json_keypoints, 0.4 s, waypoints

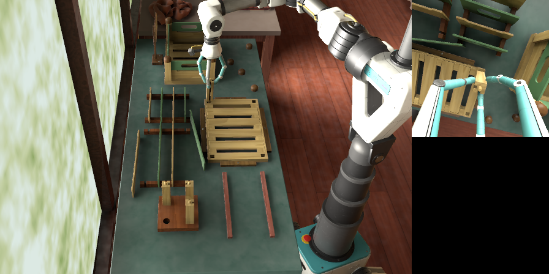R 353 -577 119, 1 0 -100, -54 -84 0, 27, tips 0 -19 199, 18 11 199, -17 10 199. Base. Camera 949 829 1328, -27 -65 -71, -93 36 2
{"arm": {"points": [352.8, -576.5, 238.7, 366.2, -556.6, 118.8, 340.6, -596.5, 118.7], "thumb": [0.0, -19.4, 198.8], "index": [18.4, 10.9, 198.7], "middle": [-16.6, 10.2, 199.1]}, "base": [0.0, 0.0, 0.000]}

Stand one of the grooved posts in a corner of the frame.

{"arm": {"points": [352.7, -576.3, 230.7, 362.3, -562.9, 110.7, 344.5, -590.3, 110.7], "thumb": [1.0, -11.4, 196.8], "index": [2.6, 3.4, 193.4], "middle": [-2.6, 4.2, 195.1]}, "base": [0.1, -0.8, 0.000]}
